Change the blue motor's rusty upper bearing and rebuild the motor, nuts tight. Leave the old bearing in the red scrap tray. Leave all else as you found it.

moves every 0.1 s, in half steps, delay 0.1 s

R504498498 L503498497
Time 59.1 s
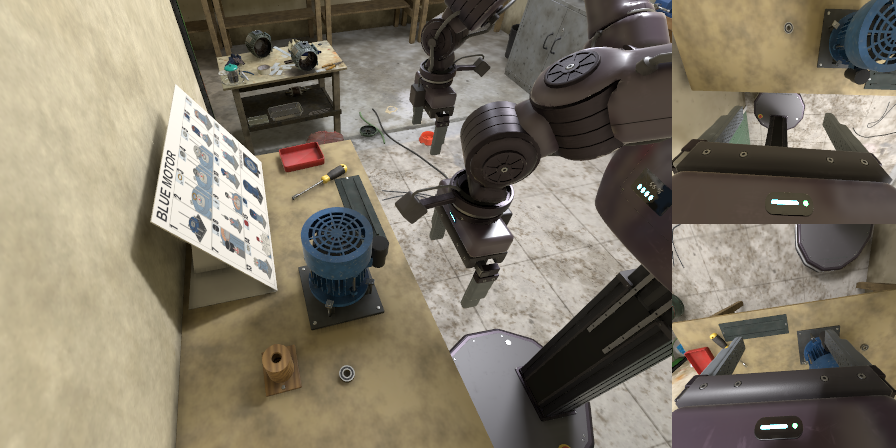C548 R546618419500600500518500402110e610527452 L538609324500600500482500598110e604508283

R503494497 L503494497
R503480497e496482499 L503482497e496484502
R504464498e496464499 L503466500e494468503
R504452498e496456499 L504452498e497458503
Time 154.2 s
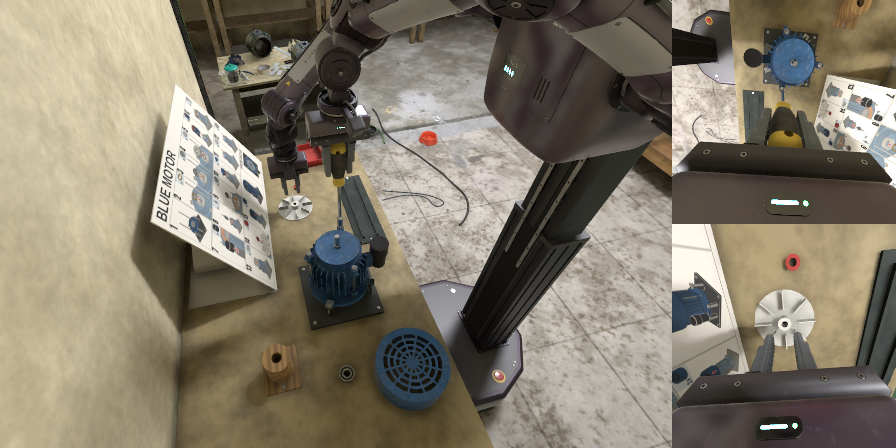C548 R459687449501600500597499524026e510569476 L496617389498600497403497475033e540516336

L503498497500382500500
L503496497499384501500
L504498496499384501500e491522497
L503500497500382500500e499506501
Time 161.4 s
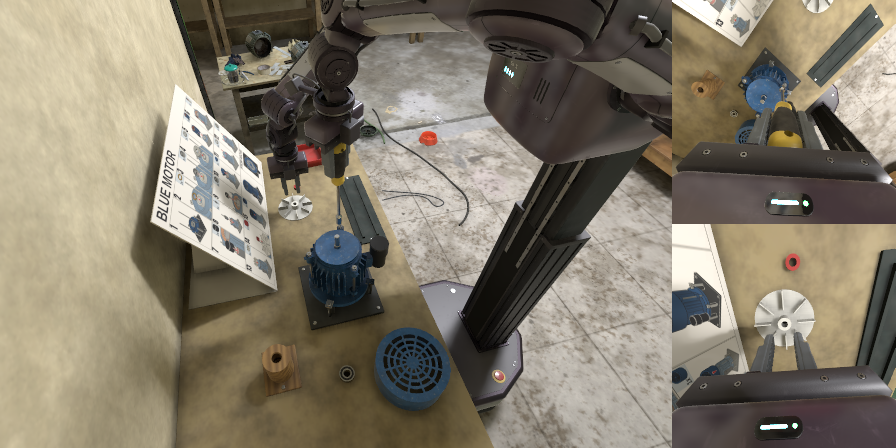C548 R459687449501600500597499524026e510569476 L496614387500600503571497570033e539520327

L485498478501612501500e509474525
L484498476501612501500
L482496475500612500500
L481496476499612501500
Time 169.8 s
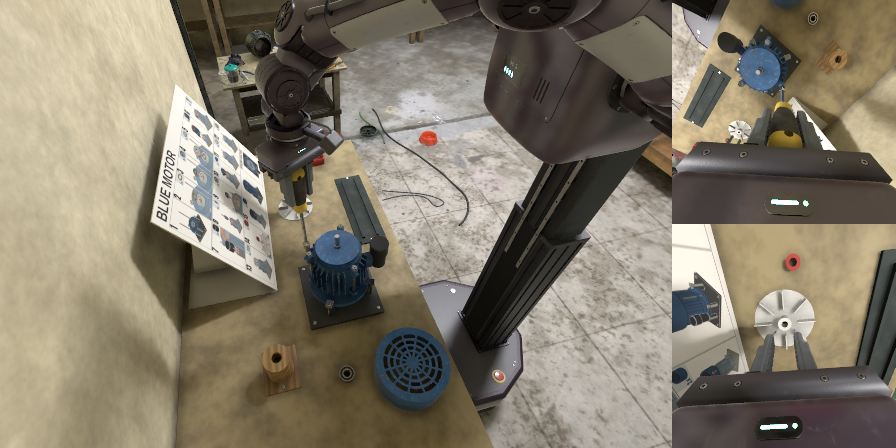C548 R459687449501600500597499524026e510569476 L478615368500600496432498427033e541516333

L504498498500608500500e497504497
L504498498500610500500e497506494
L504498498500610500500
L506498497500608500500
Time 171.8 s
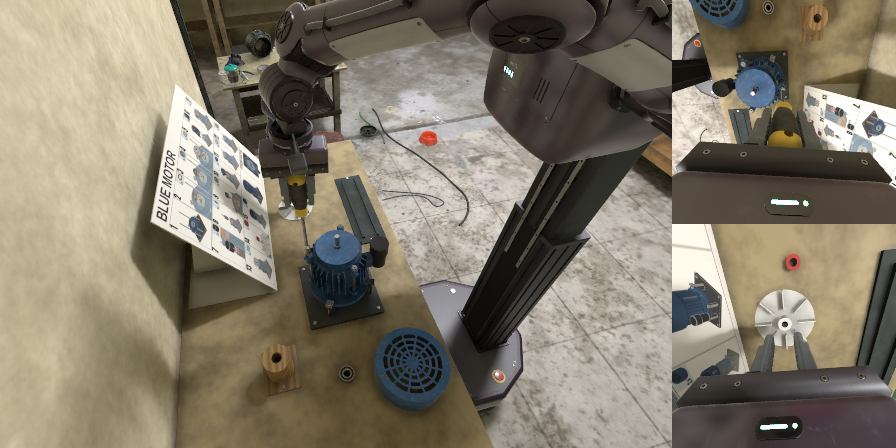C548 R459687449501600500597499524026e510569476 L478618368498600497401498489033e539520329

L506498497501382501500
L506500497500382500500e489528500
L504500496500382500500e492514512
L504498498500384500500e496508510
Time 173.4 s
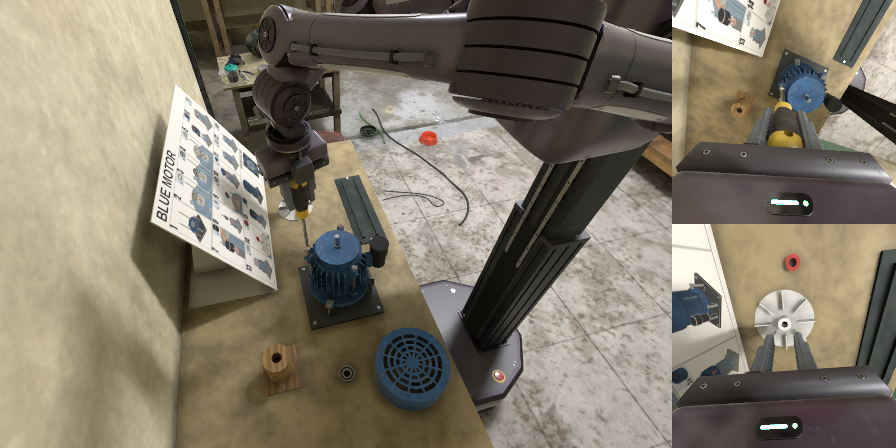C548 R459687449501600500597499524026e510569476 L479618368501600503580497560033e537531321

L503498500500384500500e500500503
L503498500500382500500
L504496498500386500500e494520500
L506490497500426500500
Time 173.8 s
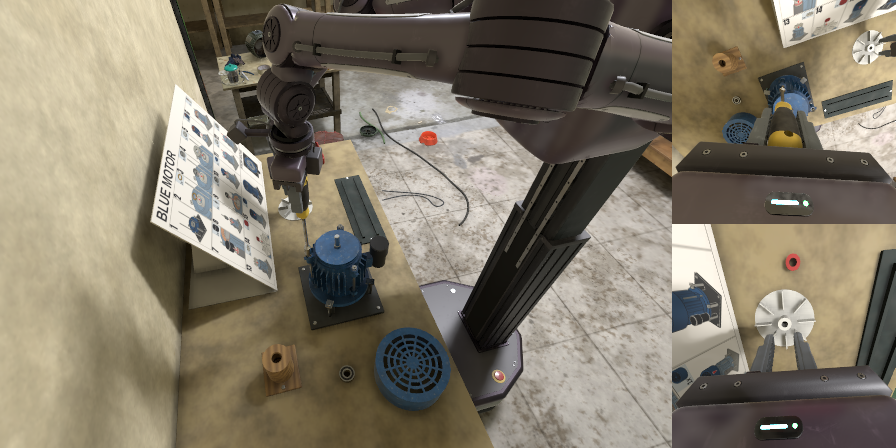C548 R459687449501600500597499524026e510569476 L478618368498600502505498600033e537531320

L503480497501478501500
L504480498501540501500
L504488498500590500500
L504494498500614500500
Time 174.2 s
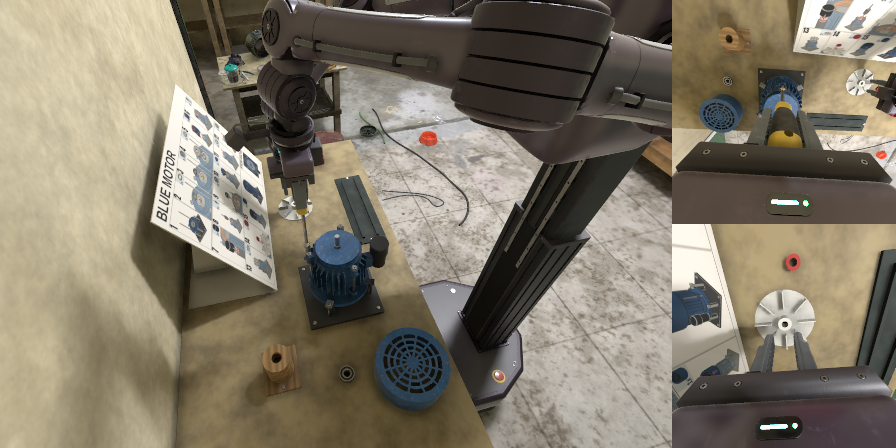C548 R459687449501600500597499524026e510569476 L478615368497600502478497597033e537531319

L504496498500618500500
L503496497499616501500
L503498497500616500500e502476527
L504498498500618500500
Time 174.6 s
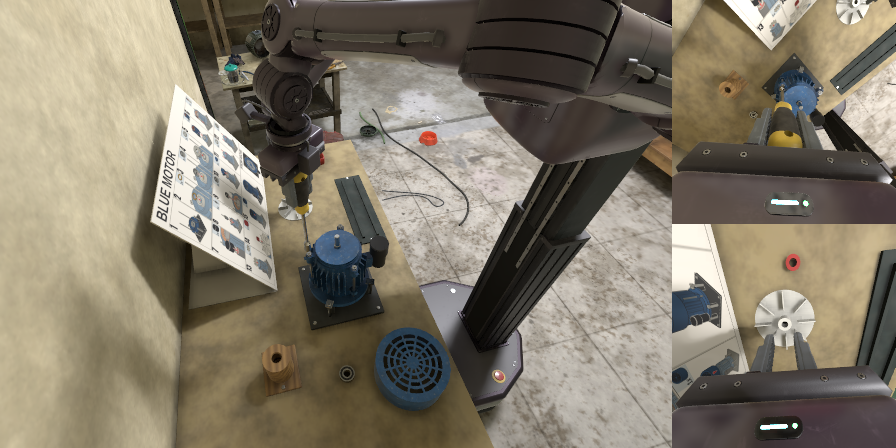C548 R459687449501600500597499524026e510569476 L478614368500600503566498575033e538526322

L503498497500618500500
L504498498500618500500e505474535
L504498498501616501500
L503498497500616503500
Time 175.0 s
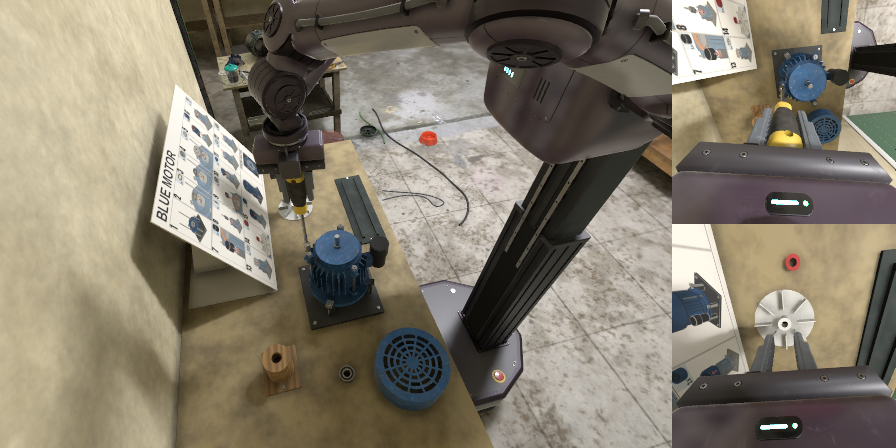C548 R459687449501600500597499524026e510569476 L478615368503600502600497495033e539520328

L503498497500618500500
L504496498500618500500e498498523
L504496498500618500500e493512507
L503498497500618500500e493512507
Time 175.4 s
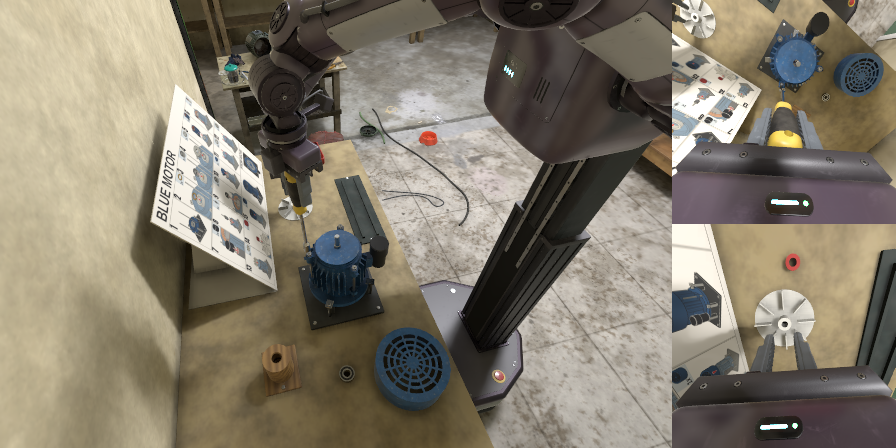C548 R459687449501600500597499524026e510569476 L478615368504600499567497426033e541516333

L503500497500616500500e495510506
L504500498500616500500e497504506
L504498498500618500500e500498508
L504496498500618500500e500498506
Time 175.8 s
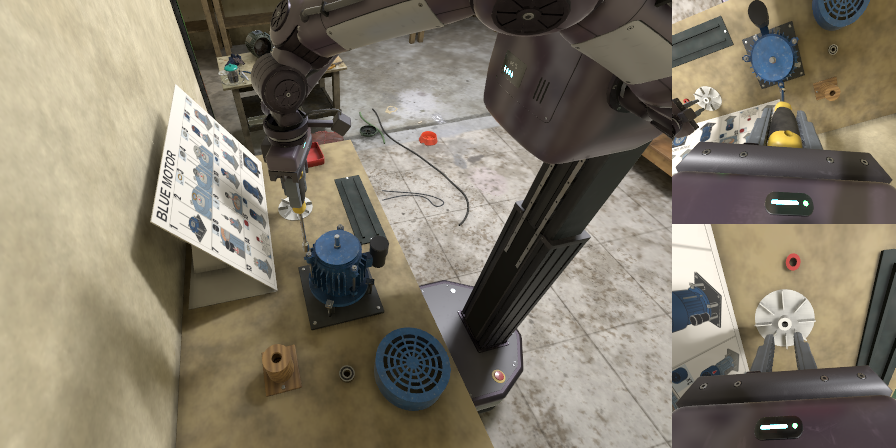C548 R459687449501600500597499524026e510569476 L478614368502600497485497401033e540517333

L506498500501618499500e500502500
L504498498501618499500e500500500
L503498497500618500500e500502497
L503498497501618501500e500502494
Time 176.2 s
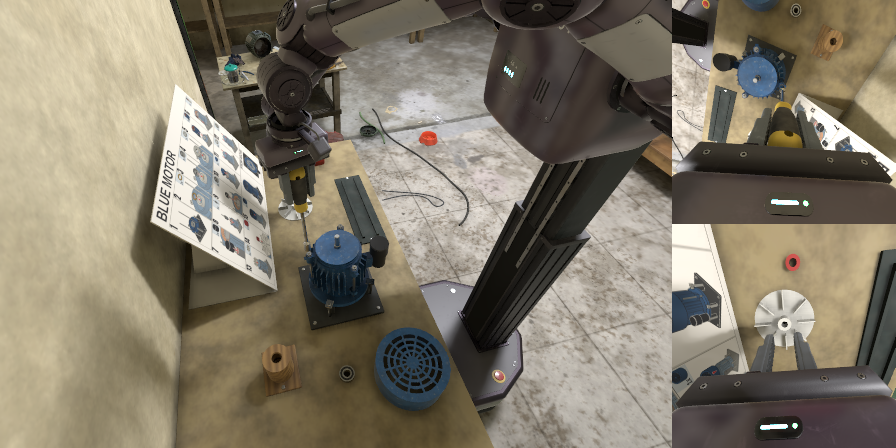C548 R459687449501600500597499524026e510569476 L478615368499600497408498460033e541515332

L504498498501616499500
L504496498500618500500e506486511
L506498500500612500500
L504510498500572500500
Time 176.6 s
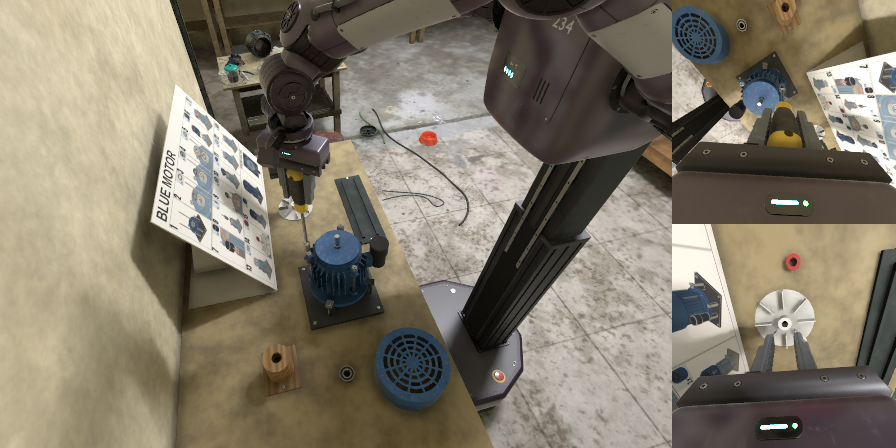C548 R459687449501600500597499524026e510569476 L478614368497600499412498547033e543512332

L503520497500526500500
L504518498
hold
hold
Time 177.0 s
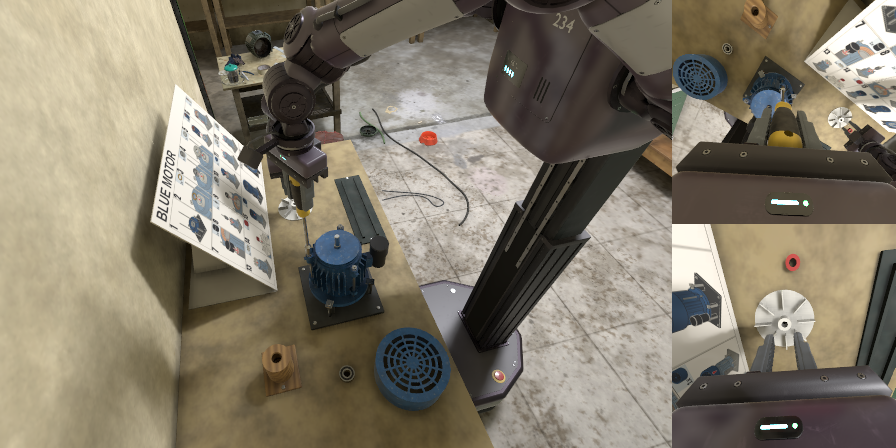C548 R459687449501600500597499524026e510569476 L479617368497600500431498572033e543512333

hold
hold
L503498497501502501500
L503498497500478500500
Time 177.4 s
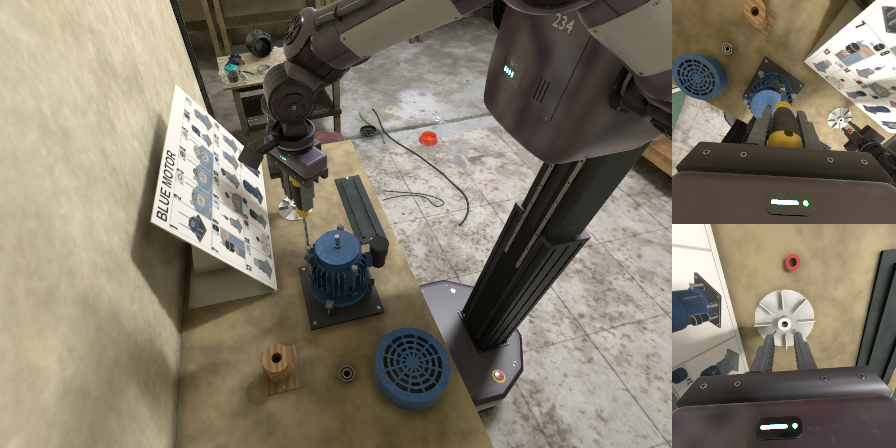C548 R459687449501600500597499524026e510569476 L479618368497600500431498572033e543512333

L503498497500430500500
L503498500500396500500e480540484
L503498497500386500500
L504498496500384500500
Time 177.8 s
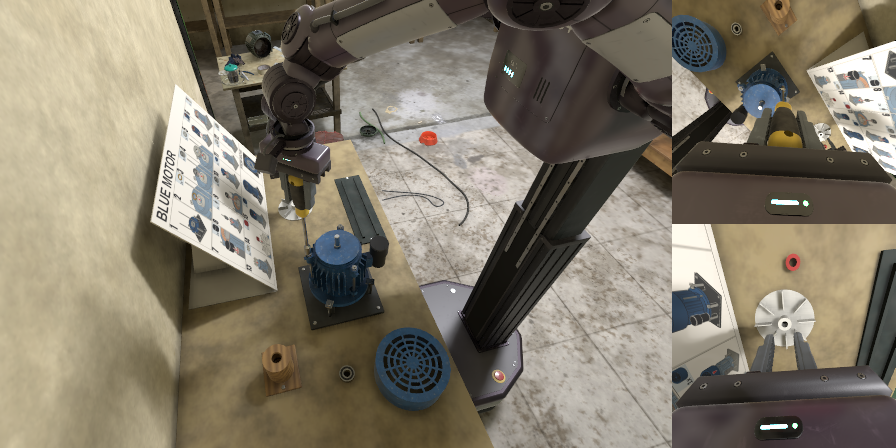C548 R459687449501600500597499524026e510569476 L478618368497600499406498534033e541516330

L504498498500382500500
L504498498500384500500
L504498498499382501500
L504498498499382501500e487528505
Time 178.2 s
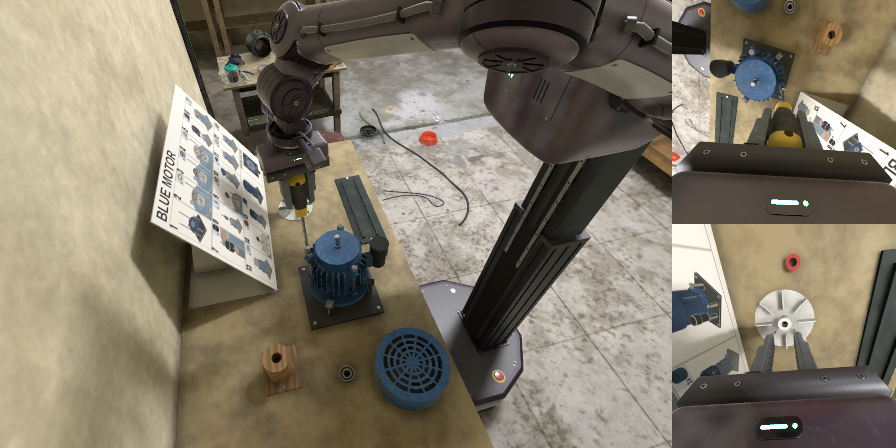C548 R459687449501600500597499524026e510569476 L478618368499600497409498459033e538524328

L504500498500384500500e492518509
L504498498500384500500e496508510
L506498497500382500500e497504509
L504496498500382500500e499504504
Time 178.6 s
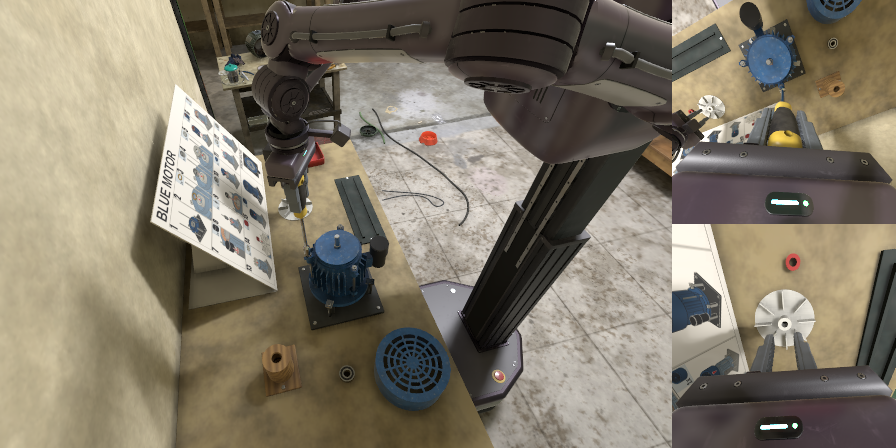C548 R459687449501600500597499524026e510569476 L478618368502600497486498401033e536527328

L504498498500384500500e497506503
L504498498500382500500e497508500
L504498498500382500500e498508496
L506498497500382500500e498510493
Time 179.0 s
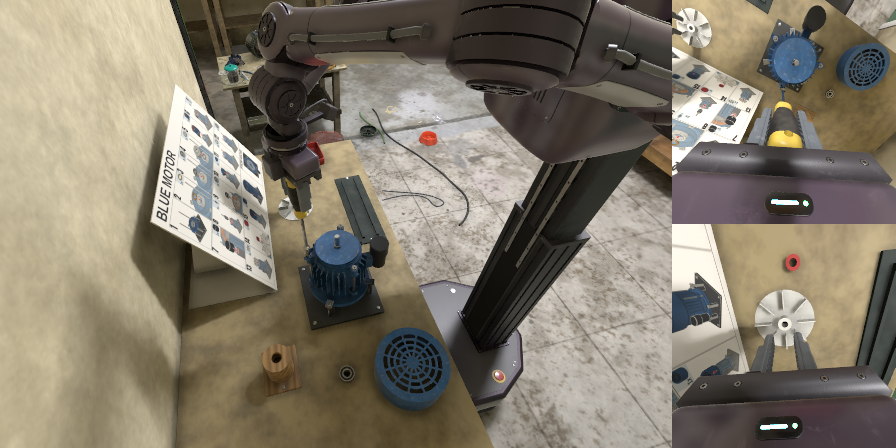C548 R459687449501600500597499524026e510569476 L478618368504600500559497420033e536528326

L506498497500384500500e498510493
L504498498500382500500e497514492
L506498500500382500500e497510494
L506500500500384500500e498508496
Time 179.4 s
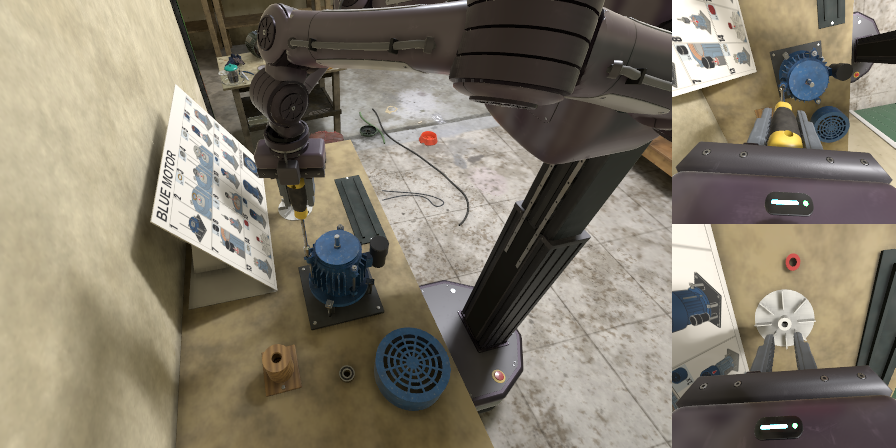C548 R459687449501600500597499524026e510569476 L478618368502600503600498496033e537529323

L504498498500386500500e499506499
L503498497500386500500e497508500
L504498498500384500500e497506503
L504498498500382500500e497502506
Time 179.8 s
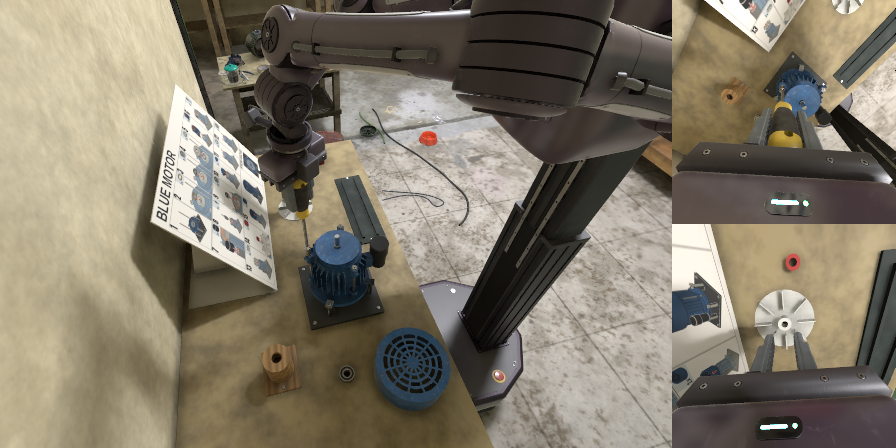C548 R459687449501600500597499524026e510569476 L478618368499600503558498581033e537530321

L504496498500382500500e496508504
L503494500500402500500
L504486498500446500500
L503480497501502501500
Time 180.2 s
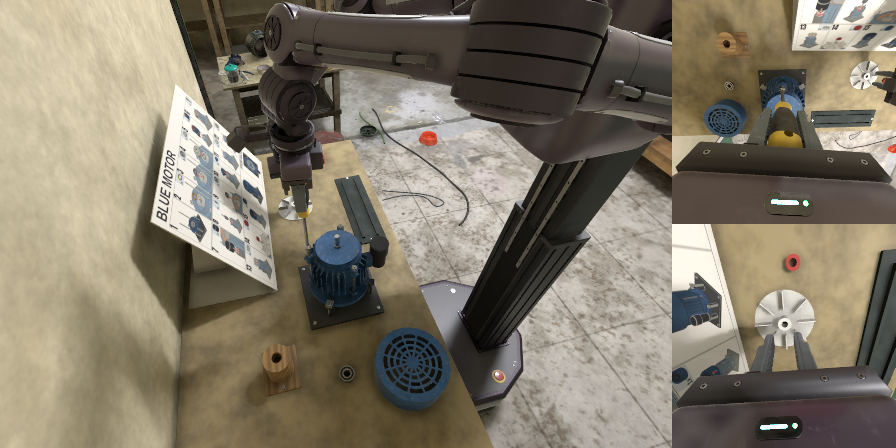C548 R459687449501600500597499524026e510569476 L478617368497600501479498598033e537531320

L504482498501562501500
L506490497500602500500
L504494498500616500500
L504496498500618500500e502476524
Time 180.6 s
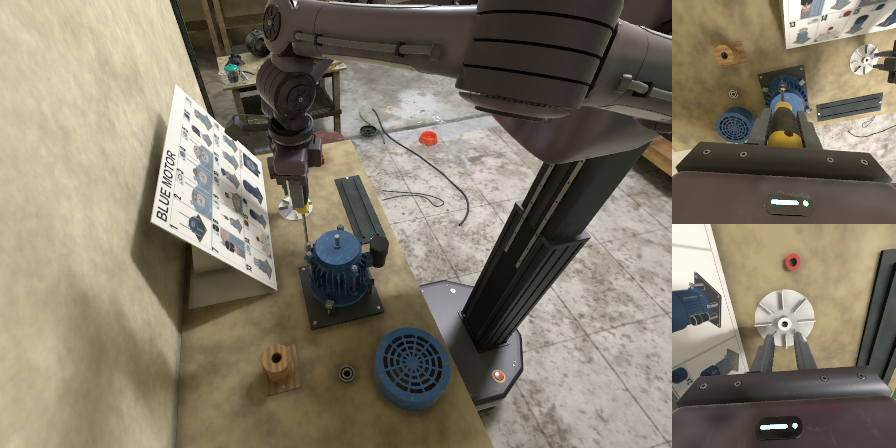C548 R459687449501600500597499524026e510569476 L478614368497600503504497600033e538529320

L504498498500618500500
L504498498500616500500
L503498497499616501500e502476532
L503498497499618501500
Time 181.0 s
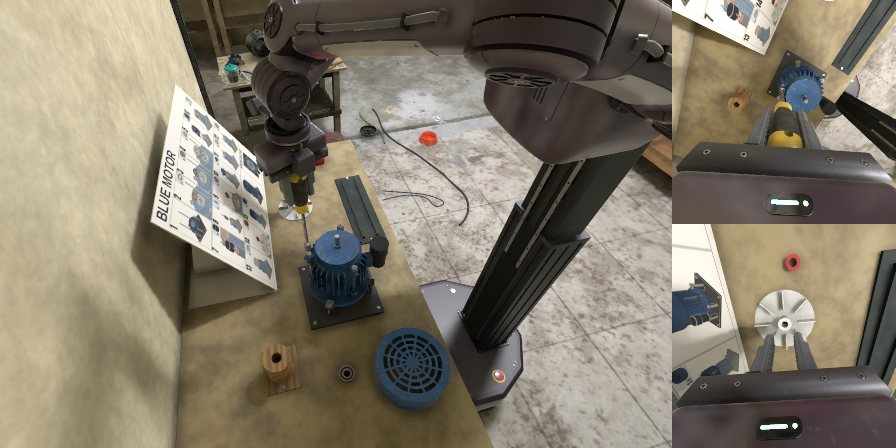C548 R459687449501600500597499524026e510569476 L479614368501600503586497551033e539523324

L503498497500618500500e507474537
L504498498500618500500
L504496498500616500500
L503498497500616500500e499496521
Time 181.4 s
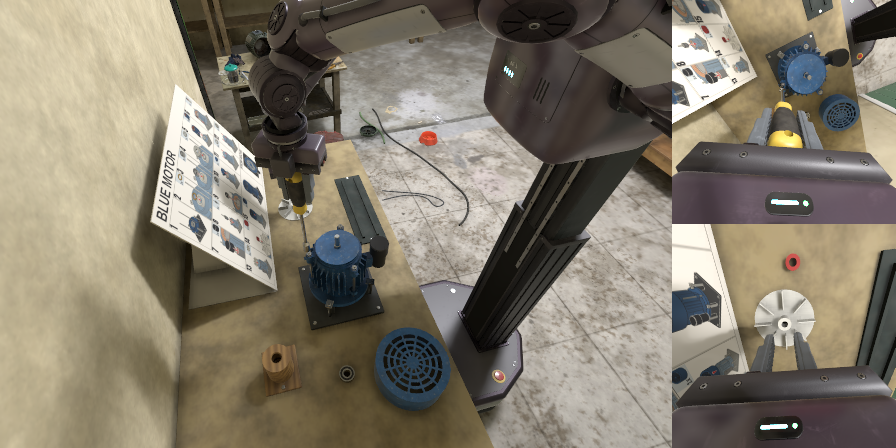C548 R459687449501600500597499524026e510569476 L478614368503600501593497464033e541517331

L503498497501618501500e492512506
L504500496500618500500e490518502
L504498496500618500500e492512506
L504498498501616499500e496506510
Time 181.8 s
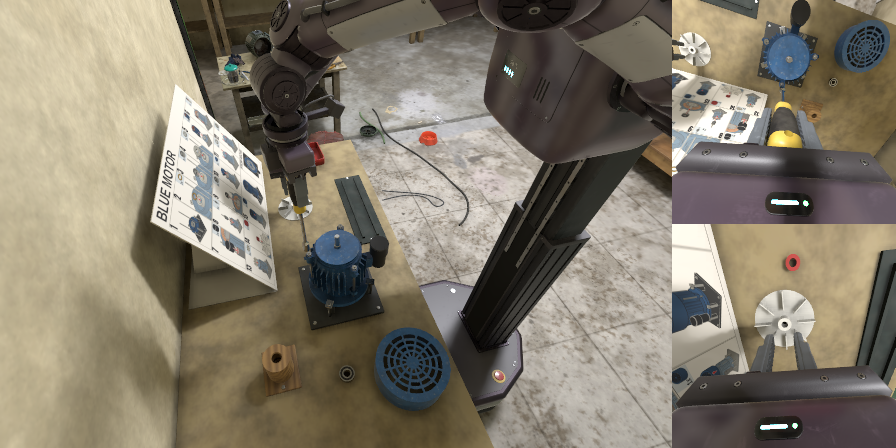C548 R459687449501600500597499524026e510569476 L478614368503600498531497405033e540516333

L504498501500616500500e499502510
L504498501500618500500e499502507
L504496498500618500500e499500501
L503498497500618500500e501498501
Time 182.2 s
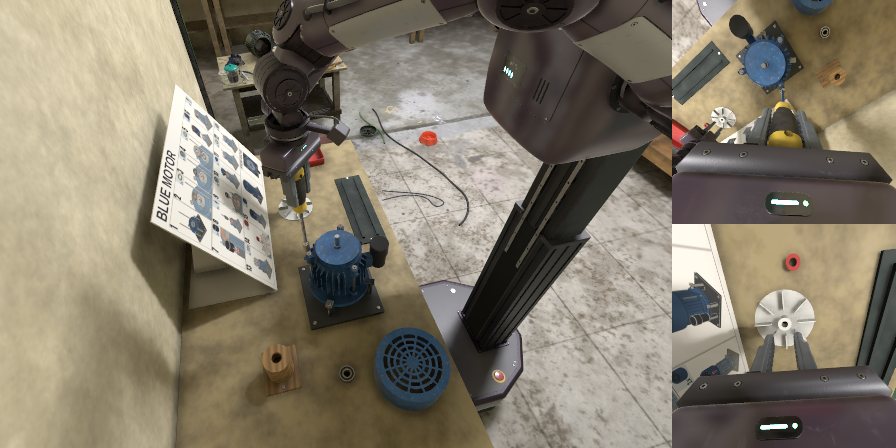C548 R459687449501600500597499524026e510569476 L478614368501600496446497416033e541516333

L503498497500618500500e500500500
L504498498501618499500e498504496
L504498498501616499500e498504493
L504500498500616500500
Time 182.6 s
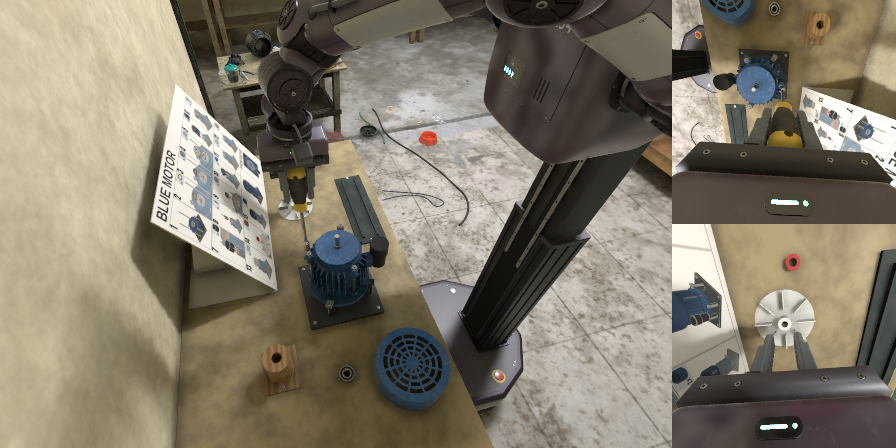C548 R459687449501600500597499524026e510569476 L478614368498600497400498490033e541515332

L504498498500618500500
L504502498500600500500
L504514498500554500500
L504518498
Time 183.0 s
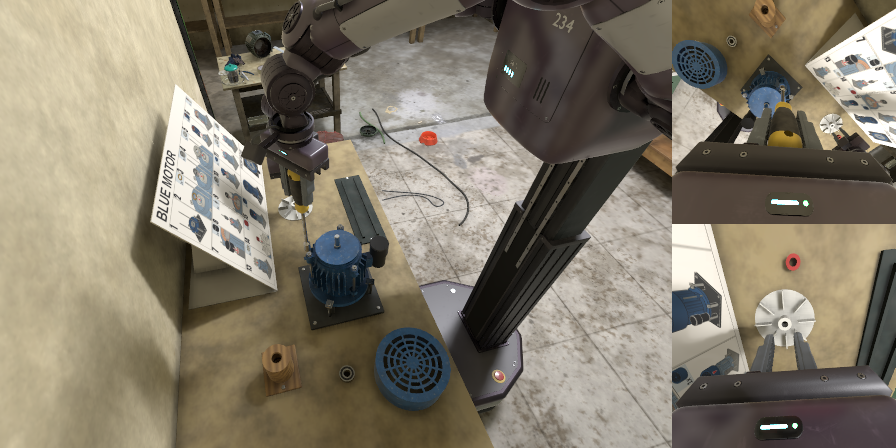C548 R459687449501600500597499524026e510569476 L478615368497600500426498568033e543511333

L503512497
hold
hold
hold
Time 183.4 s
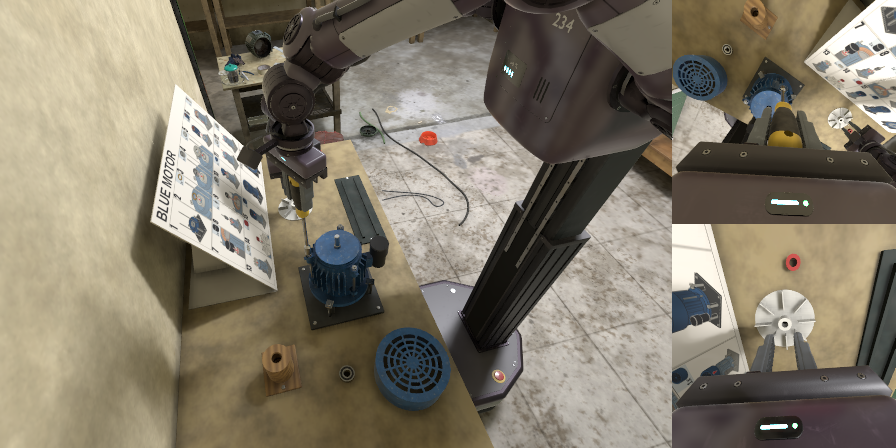C548 R459687449501600500597499524026e510569476 L478618368497600500431498572033e543512333

hold
L504498498500452500500
L504498498500402500500
L503498497500384500500
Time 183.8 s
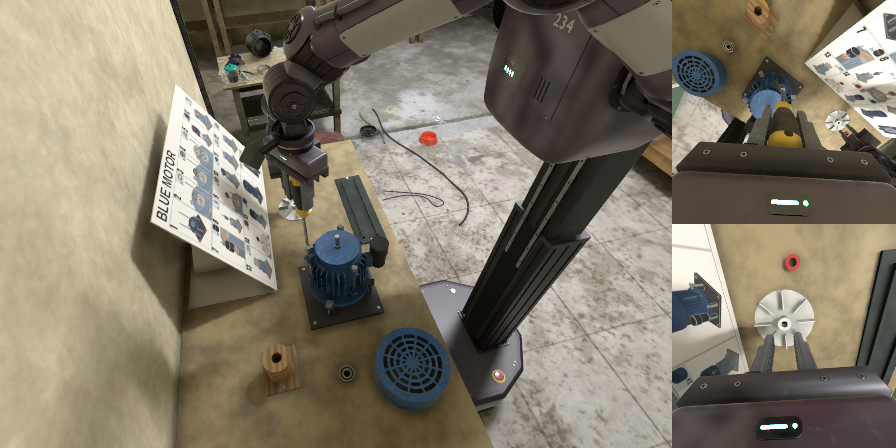C548 R459687449501600500597499524026e510569476 L478617368497600499428498569033e542513333

L503498497500384500500
L504498498500384500500
L504498498499382501500
L504498498499382501500
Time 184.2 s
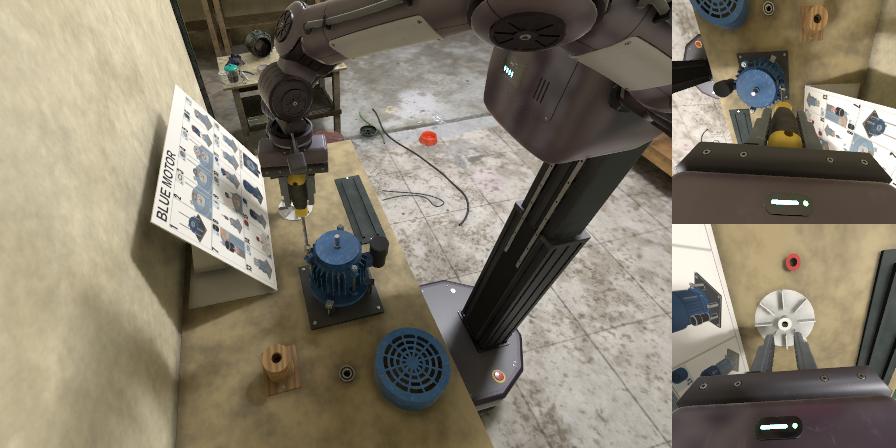C548 R459687449501600500597499524026e510569476 L478617368499600497402498478033e539520330

L504498498500382500500
L504498498501382501500e489528500
L506500497500384500500e493516504
L506498497500384500500e495512506
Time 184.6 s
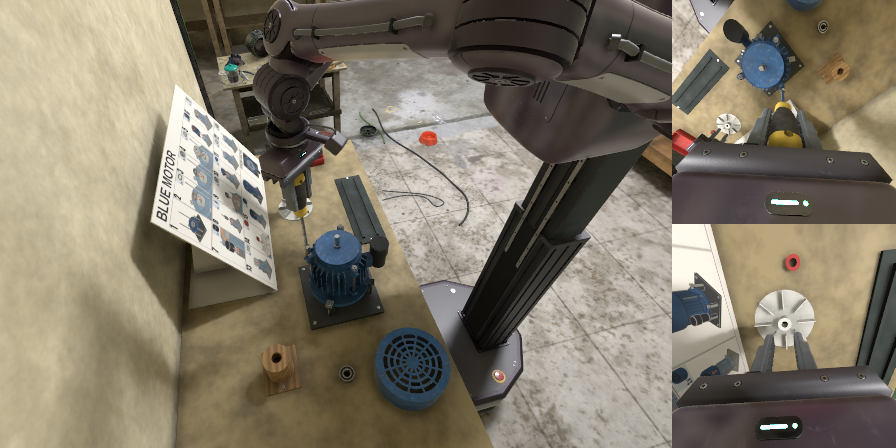C548 R459687449501600500597499524026e510569476 L478617368502600497456498410033e537526328

L504498498499384501500e497506506
L504498498499382501500e497504506
L504498498500382500500e497508500
L504498498500382500500e497510497
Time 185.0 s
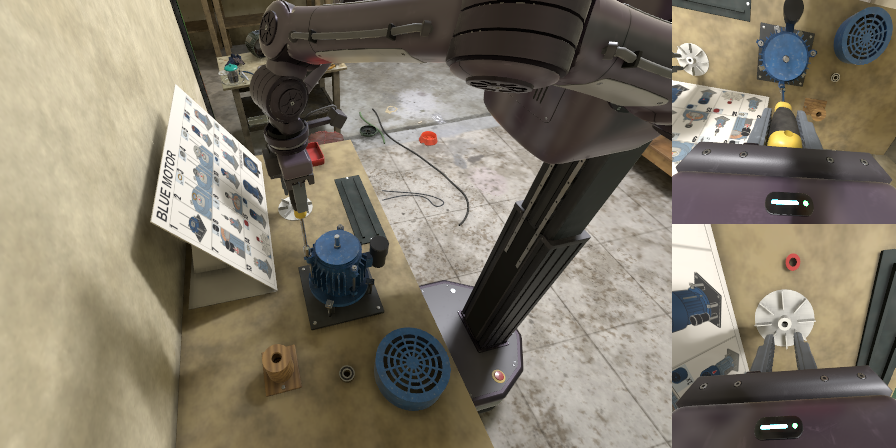C548 R459687449501600500597499524026e510569476 L478617368503600499542497409033e536527327

L504498498500382500500e497510497
L504498498500382500500e498510493
L506498497500382500500e498514490
L504498498500384500500e498510493
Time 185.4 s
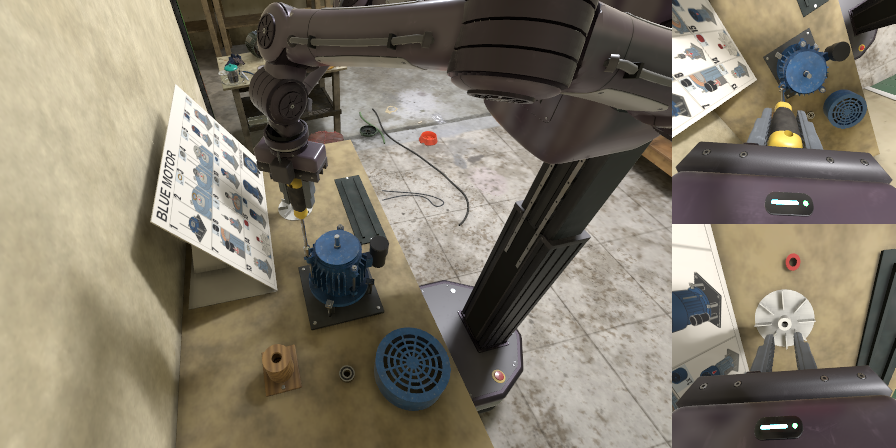C548 R459687449501600500597499524026e510569476 L478618368503600502597498477033e536528324

L504498498500384500500e498508496
L506498500500384500500e498508496
L504498498500386500500e500502500
L503498500500386500500e500500503
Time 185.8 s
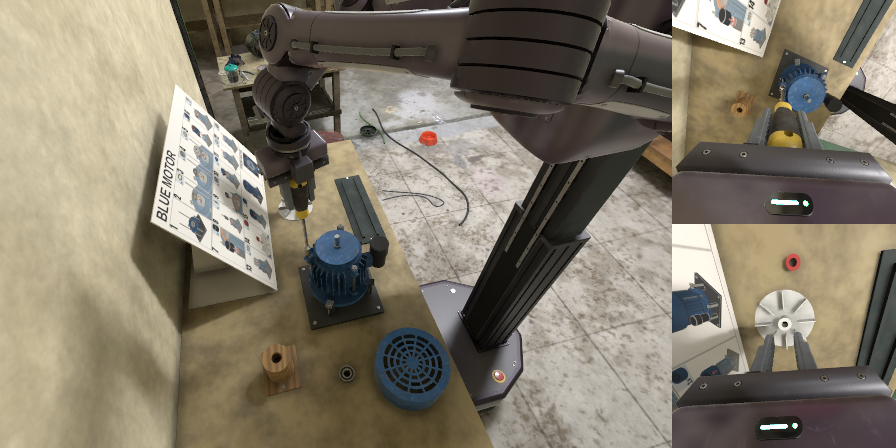C548 R459687449501600500597499524026e510569476 L479618368500600503580498560033e537530321

L504498498500384500500e499504501
L504498498500382500500
L504496498500388500500e494516503
L503490497500428500500e499498507
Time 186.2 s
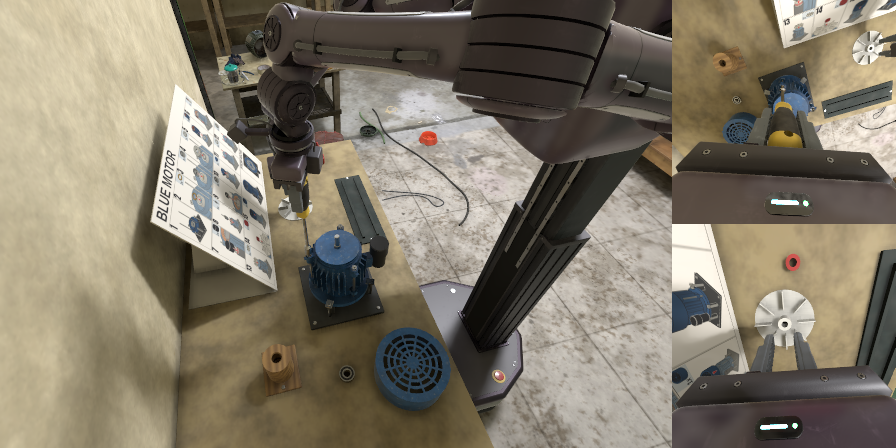C548 R459687449501600500597499524026e510569476 L478617368498600502504498600033e537531320

L503480497501478501500e502484510
L504480498501540501500e505478510
L507486498500590500500e505476515
L504494498500610500500e503476520
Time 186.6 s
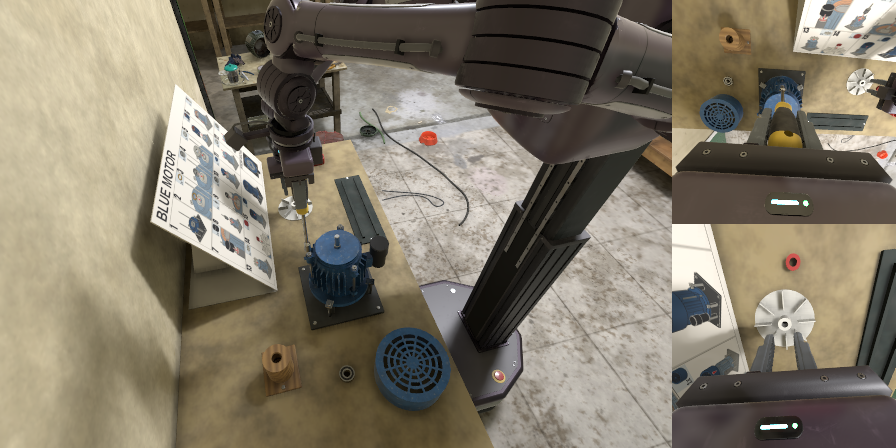C548 R459687449501600500597499524026e510569476 L478615368497600502486497599033e538528321

L504498498500612500500
L504498498500614500500
L503498497500616500500
L503496497500616503500
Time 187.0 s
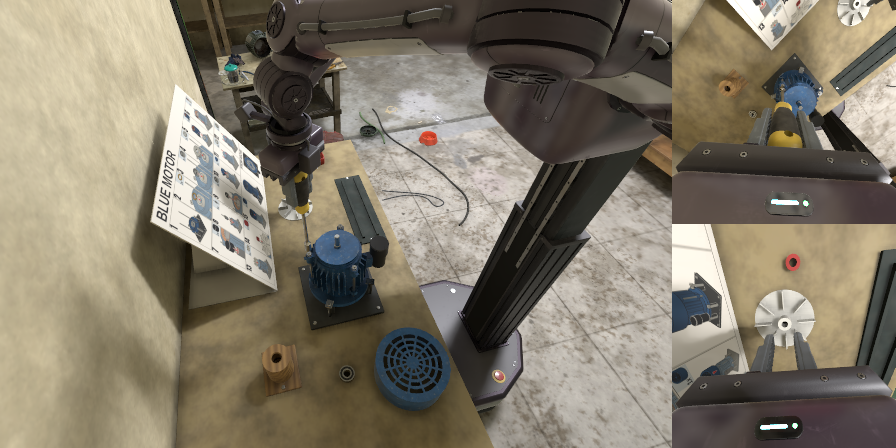C548 R459687449501600500597499524026e510569476 L479614368500600503565497576033e539522324

L504498498500616503500
L504498498500618500500
L504496498500618500500e505476544
L503496497500616500500
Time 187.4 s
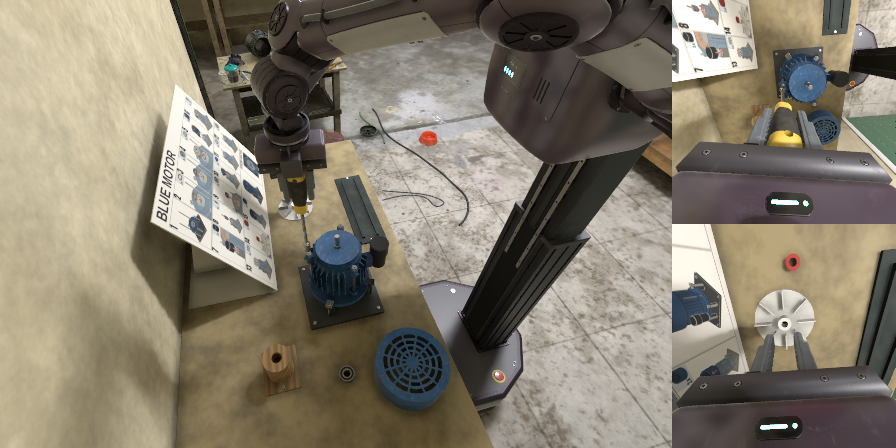C548 R459687449501600500597499524026e510569476 L479614368503600503600498497033e540517329

L503498497500618500500e498498523
L503498497500618500500e489516506
L503500497501616501500e487520502
L504500496500616500500e492516503
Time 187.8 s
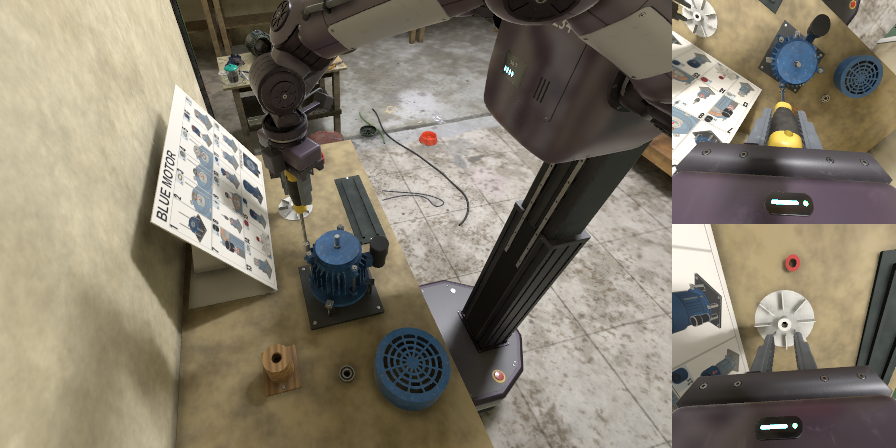C548 R459687449501600500597499524026e510569476 L478614368504600499560497420033e541515333

L504498498500618500500e495508509
L506498500500618500500e497504509
L506498500500618500500e497504506
L504498498500618500500e499502504
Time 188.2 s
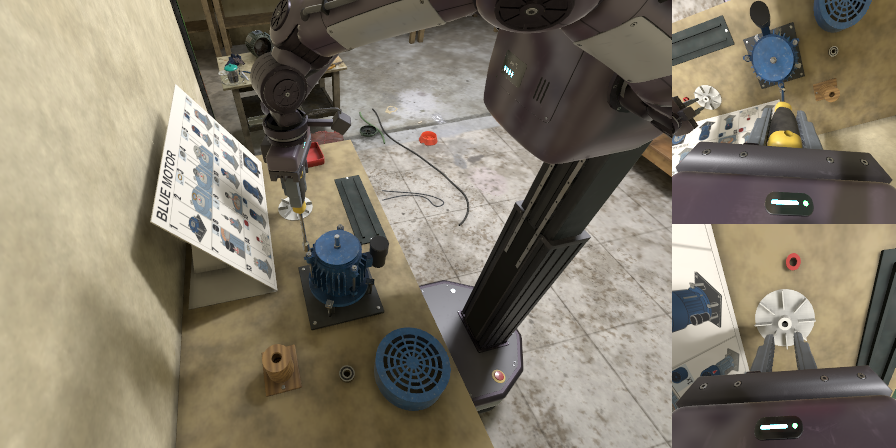C548 R459687449501600500597499524026e510569476 L478614368502600497476498403033e541516333

L501496499500618500500e500500503
L503498497500618500500e499502499
L504498498501618499500e500500497
L504498498501616499500e501500499
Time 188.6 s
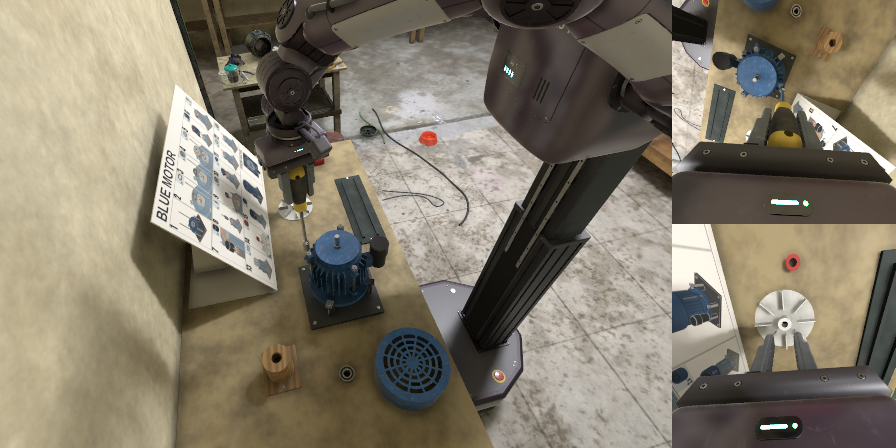C548 R459687449501600500597499524026e510569476 L478614368499600496409497458033e541515332

L504498498500616500500e501500499
L504498498500618500500
L504498498500616500500
L504508498500578500500
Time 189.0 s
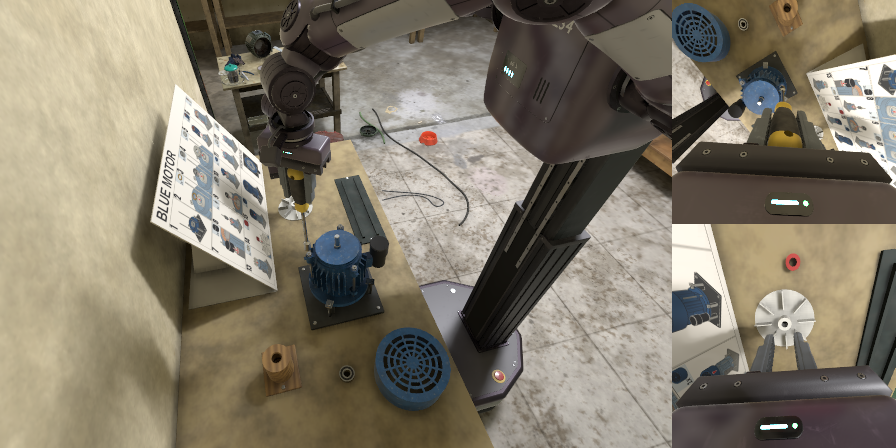C548 R459687449501600500597499524026e510569476 L478614368497600499410498544033e542513331

L504518498500530500500
L503516497
hold
L503500497
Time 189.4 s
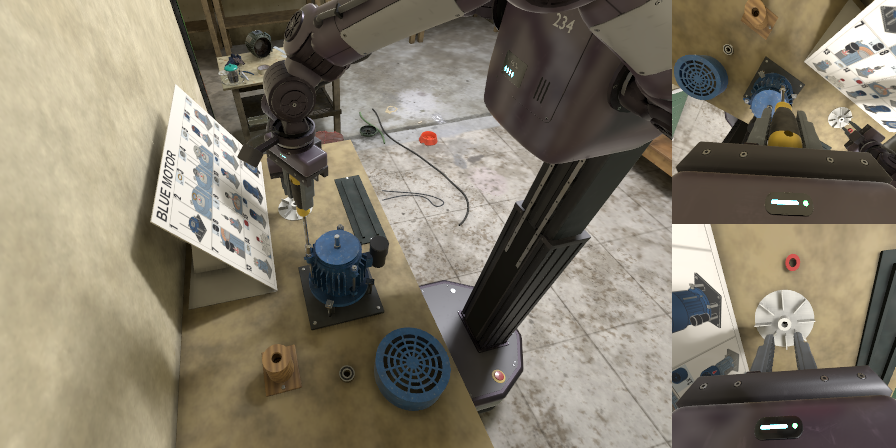C548 R459687449501600500597499524026e510569476 L478617368497600499431498573033e543512333

hold
hold
hold
L504498498500452500500
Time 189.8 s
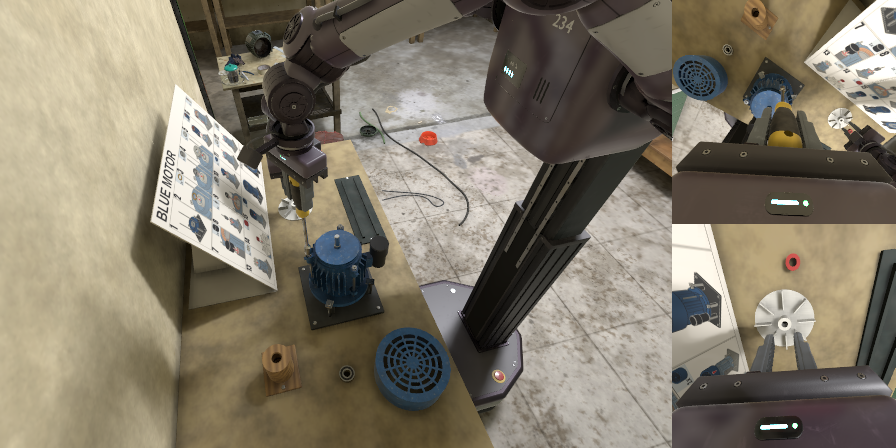C548 R459687449501600500597499524026e510569476 L478617368497600500431498572033e543512333

L501498499500402500500
L503498497501384501500
L503498497501382501500
L504498498500382500500
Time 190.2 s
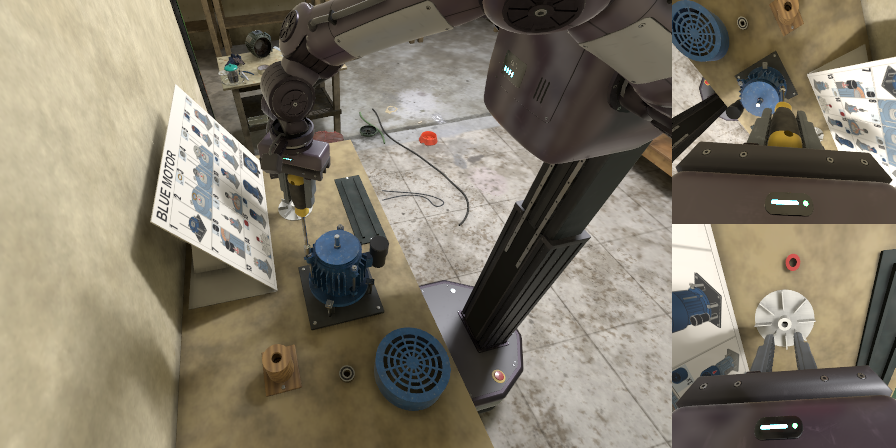C548 R459687449501600500597499524026e510569476 L478617368497600498403498522033e541517330

L506498500500384500500
L504498498500384500500
L506498497500382500500
L506498497500382500500e487528505
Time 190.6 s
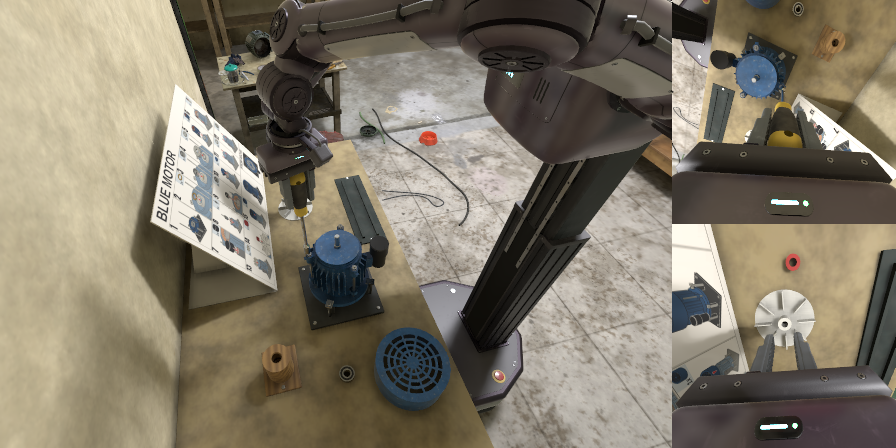C548 R459687449501600500597499524026e510569476 L478617368500600497421498438033e538524328

L504500498500384500500e493512510
L504498498500384500500e495508511
L504498498499382501500e496506507
L504498498500382500500e497506503
